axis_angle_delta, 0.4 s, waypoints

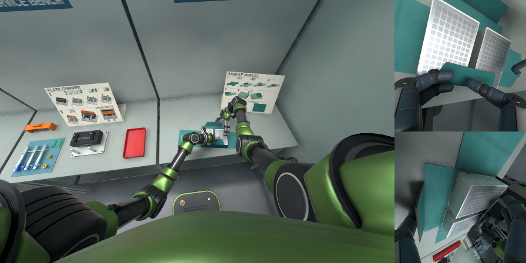R 581 -238 50, -50 36 -78, -86 -25 44, 126, tips 0 -83 140, 12 83 142, -12 83 142. L 480 -155 57, 23 -33 -92, 1 -94 34, 20, tips 0 19 129, 12 -18 131, -12 -18 131. Base. Camera 100 -9 892, 49 -6 -87, -12 -99 0

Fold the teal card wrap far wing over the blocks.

right position: -0.9 0.0 0.2; rotation: 0.99 -0.15 -0.04 1.3; thumb: 0.0 0.0 0.0; index: 0.0 0.0 0.0; middle: 0.0 0.0 0.0
left position: -0.2 0.1 -0.5; rotation: -0.25 0.84 -0.48 0.2; gripper: 2.4; thumb: 0.0 0.0 0.0; index: 0.0 0.0 0.0; middle: 0.0 -0.8 0.4
base: 0.0 0.0 0.0
